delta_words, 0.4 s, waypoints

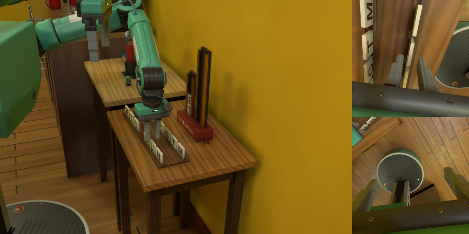R -178 278 877, 0 100 0, -4 0 -100, 110. L -68 651 1098, -1 100 0, -91 -1 -40, 24. Base. Camera 725, 1 47 88, 100 -2 0

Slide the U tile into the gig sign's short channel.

R right 0 tipaway 0 L right 1 down 24 tipaway 0 B500500500
